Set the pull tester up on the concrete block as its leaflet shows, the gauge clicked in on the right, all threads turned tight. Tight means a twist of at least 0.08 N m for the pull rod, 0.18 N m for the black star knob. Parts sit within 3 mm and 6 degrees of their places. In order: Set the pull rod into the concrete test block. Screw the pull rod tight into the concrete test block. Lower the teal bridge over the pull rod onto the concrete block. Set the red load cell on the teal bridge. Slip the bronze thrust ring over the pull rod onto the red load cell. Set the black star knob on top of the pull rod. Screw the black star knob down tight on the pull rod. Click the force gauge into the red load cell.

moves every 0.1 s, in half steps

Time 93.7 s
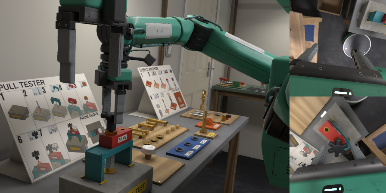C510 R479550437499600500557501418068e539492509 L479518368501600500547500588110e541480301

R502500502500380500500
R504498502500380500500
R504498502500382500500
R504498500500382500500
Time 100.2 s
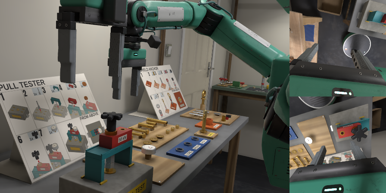C510 R487540457499600499454499411070e550478523 L479517368501600500547500588110e541480301

R542564600500402500500
R541568594500406500500e522550598
R541570592500408500500
R541574594502410500500
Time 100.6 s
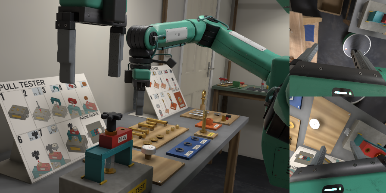C510 R496555477499600499521500402070e555489546 L479518368501600500547500588110e541481301

R539578592500412500500
R537580590500412500500
R534580583500418500500
R531578573500428500500e535552554
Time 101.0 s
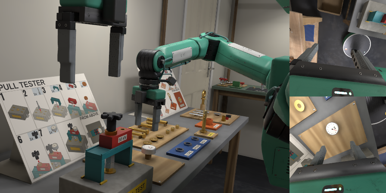C510 R503573495499600500574501432070e564502563 L479517368501600500547500588110e541481301

R527572557500444500500
R518556536500464500500
R510536519502482500500
R505516507
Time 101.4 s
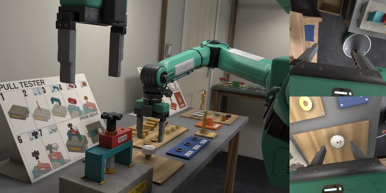C510 R506584502499600500588501452070e568510569 L478518368501600500547500588110e541481301

R502502502500498500500
hold
hold
R500522500
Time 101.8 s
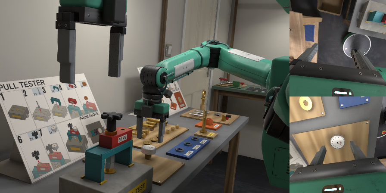C510 R506584502499600500588501452070e568510569 L479518368501600500547500588110e541481301

R500544500
R500550500
R502538500
R504522500
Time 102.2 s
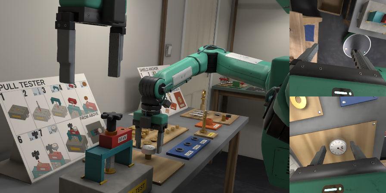C510 R506594502499600500588501452070e566515569 L478518368501600500547500588110e541481301

hold
hold
R502496502500500502460
R502498502500500502460
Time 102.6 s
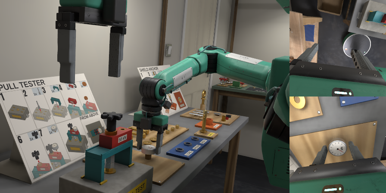C510 R506594502499600500588501452051e566516569 L478518368501600500547500588110e541481301

R502498502500500500460
R502498500500500500490
R502498500500500500490
R502498500500500500490
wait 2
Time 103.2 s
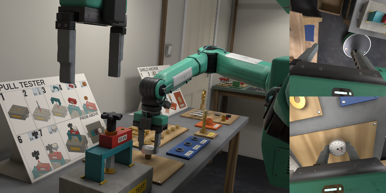C510 R506594502499600500588501452048e566516569 L478518368501600500547500588110e541481301

hold
hold
R502474502
R502446496
R495416476e496454486
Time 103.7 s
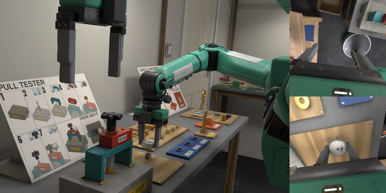C510 R505587501499600500588501452048e567513569 L478518368501600500547500588110e541481301

R486402453e480448468
R476400432e464448448
R470406415e452452433
R468414403e447456422
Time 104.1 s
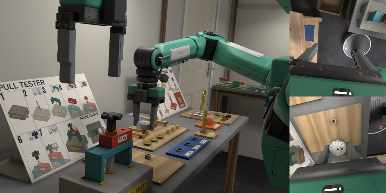C510 R499566485499600500588501452048e560502559 L478518368501600500547500588110e541481301

R468424399e448462415
R468430395
R466434395
R465446393
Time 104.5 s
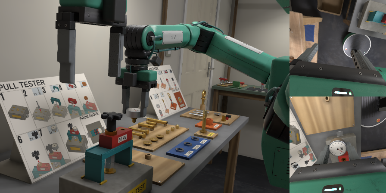C510 R491552463499600500588501452048e549494540 L478518368501600500547500588110e541481301

R466464399
R477498426
R487522457
R496522484
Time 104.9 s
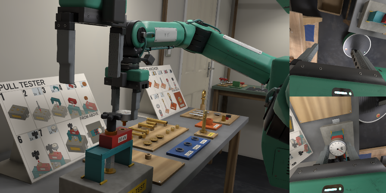C510 R486553449499600500588501452048e542494525 L478518368501600500547500588110e541481301

hold
R504498502
hold
hold
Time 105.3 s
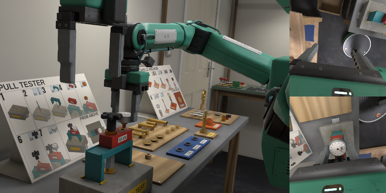C510 R486553449499600500588501452048e542495525 L479518368501600500547500588110e541481301

hold
R500498498
R498500496
R500502496
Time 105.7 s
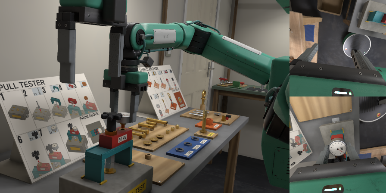C510 R486553448499600500588501452048e541495524 L478518368501600500547500588110e541481301

R502504500
R504504502
R504504502
R502506502
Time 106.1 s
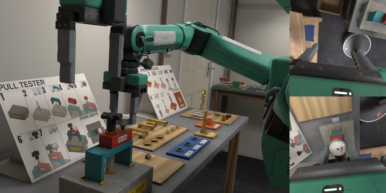C510 R486555448499600500588501452048e541496524 L478518368501600500547500588110e541481301

R502506502
hold
hold
hold
R504506500
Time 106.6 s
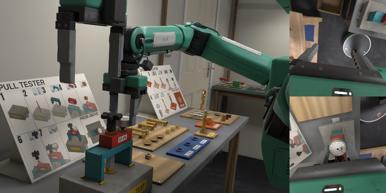C510 R486556448499600500588501452048e541496524 L478518368501600500547500588110e541481301

R504514500
R504518502
R502522502
R502530502
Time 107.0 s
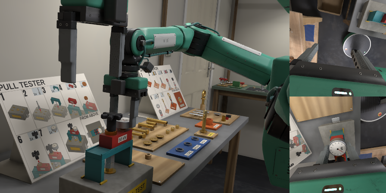C510 R486557448498600500588501452048e541497524 L479517368500600500547500588110e541480301

R502534502
R502536502
R504534502
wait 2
R504524502
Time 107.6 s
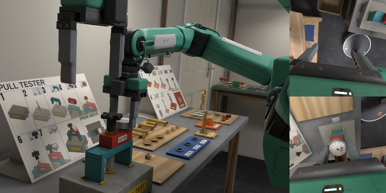C510 R486557448498600499588502452048e540498524 L479518368501600500547500588110e540481301

R504516502
R504506502
R504500502
R504494502
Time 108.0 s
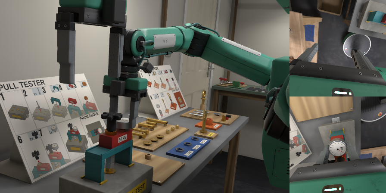C510 R486557448498600500588501452048e541497524 L478518368501600500547500588110e541481301

R504492502
hold
hold
R504492502500500498518
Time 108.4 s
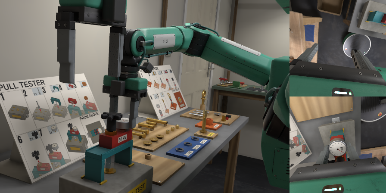C510 R486557448498600500588501452048e541497524 L478517368501600500547500588110e541481301

hold
hold
hold
R502486500
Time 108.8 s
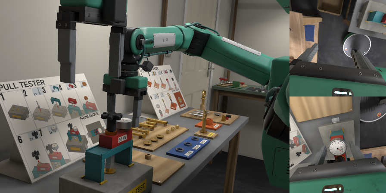C510 R486556448499600500588501452066e541497524 L479517368501600500547500588110e541481301

R502458500e507476491
R508424503
R521398506
R548398515
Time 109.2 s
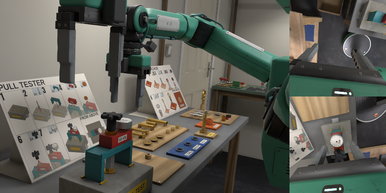C510 R488539449499600500588501452066e544490523 L478518368501600500547500588110e541481301

R580418527
R594450531
R586474528
R559492519
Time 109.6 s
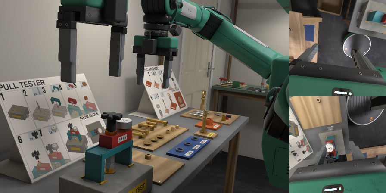C510 R506530454498600500588501452066e552482534 L479517368501600500547500588110e541481301

R529500509
hold
hold
hold
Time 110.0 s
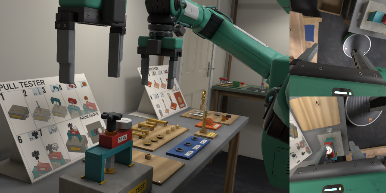C510 R507530454499600500588501452066e554481536 L478518368501600500547500588110e541481301

hold
hold
hold
hold
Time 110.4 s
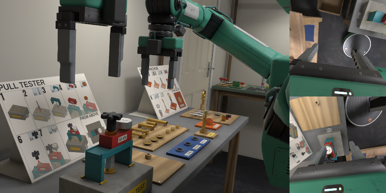C510 R507530454499600500588500452066e554481536 L478518368501600500547500588110e541481301

hold
hold
hold
hold
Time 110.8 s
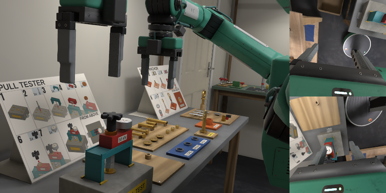C510 R507530454499600500588500452066e554481536 L478518368501600500547500588110e541481301

done
